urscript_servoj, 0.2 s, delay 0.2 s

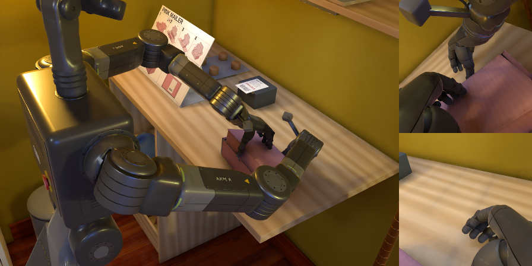R joints 66 12 -72 44 86 -35 22, 664 -1 944, -8 58 -81, 99 14 0, 59, tips 15 10 124, 21 85 125, 4 85 125, -13 85 121, -27 87 109. L joints 86 21 -101 96 45 -66 81, 528 15 994, 4 -1 -100, -99 12 -4, 94, tips 15 9 124, 20 -98 126, 3 -100 124, -13 -95 121, -28 -93 108. Torso joints 393. Base. Camera -185 -773 1797, 44 69 -58, 86 -51 4
servoj([1.1540, 0.2104, -1.2577, 0.7642, 1.4979, -0.6114, 0.3902]) # right
rq_move(97) # right
set_thumb([0.015, 0.010, 0.124]) # right
set_index([0.021, 0.085, 0.125]) # right
set_middle([0.004, 0.085, 0.125]) # right
set_ring([-0.013, 0.085, 0.121]) # right
set_little([-0.027, 0.087, 0.109]) # right
servoj([1.5086, 0.3748, -1.7698, 1.6718, 0.7895, -1.1581, 1.4142]) # left
rq_move(7) # left
set_thumb([0.015, 0.009, 0.124]) # left
set_index([0.020, -0.098, 0.126]) # left
set_middle([0.003, -0.100, 0.124]) # left
set_ring([-0.013, -0.095, 0.121]) # left
set_little([-0.028, -0.093, 0.108]) # left
set_torso([0.393])
set_base([0.000, 0.000, 0.0000])

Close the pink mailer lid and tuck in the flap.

servoj([1.1546, 0.2133, -1.2638, 0.7764, 1.4881, -0.6082, 0.4099]) # right
rq_move(84) # right
set_thumb([0.017, 0.005, 0.124]) # right
set_little([-0.028, 0.087, 0.109]) # right
servoj([1.4892, 0.3817, -1.7787, 1.6943, 0.7714, -1.1579, 1.4303]) # left
rq_move(0) # left
set_thumb([0.015, 0.012, 0.123]) # left
set_index([0.021, -0.108, 0.123]) # left
set_middle([0.004, -0.109, 0.125]) # left
set_ring([-0.013, -0.107, 0.121]) # left
set_little([-0.029, -0.105, 0.102]) # left
set_base([0.000, 0.000, -0.0001])
